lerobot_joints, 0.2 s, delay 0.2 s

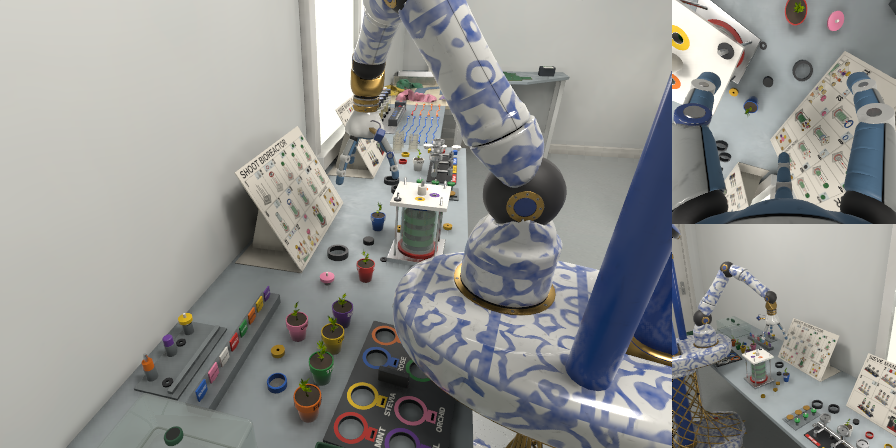R joints -7 30 -55 106 31 58 -75, 426 -246 244, 5 1 -100, 97 25 5, 142, tips 0 -82 147, 71 41 147, -71 41 147. Torso joints 592. Base. Camera 60 607 602, 40 -78 -48, -89 -45 -2
{"j1.pos": -7.4, "j2.pos": 29.7, "j3.pos": -54.7, "j4.pos": 106.0, "j5.pos": 31.3, "j6.pos": 58.1, "j7.pos": -74.7, "grip.pos": 100, "thumb_x.pos": 0.0, "thumb_y.pos": -82.1, "thumb_z.pos": 146.7, "index_x.pos": 70.8, "index_y.pos": 40.8, "index_z.pos": 146.8, "middle_x.pos": -71.0, "middle_y.pos": 40.9, "middle_z.pos": 146.9, "t1.pos": 592.1, "forward.pos": 0.0, "left.pos": 0.0, "turn_left.pos": 0.0}

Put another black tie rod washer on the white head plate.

{"j1.pos": -7.1, "j2.pos": 36.9, "j3.pos": -48.5, "j4.pos": 107.7, "j5.pos": 41.7, "j6.pos": 50.1, "j7.pos": -74.4, "grip.pos": 100, "thumb_x.pos": 0.0, "thumb_y.pos": -82.4, "thumb_z.pos": 146.5, "index_x.pos": 71.2, "index_y.pos": 40.8, "index_z.pos": 146.8, "middle_x.pos": -71.3, "middle_y.pos": 41.0, "middle_z.pos": 146.7, "t1.pos": 591.9, "forward.pos": -0.1, "left.pos": 0.0, "turn_left.pos": 0.0}
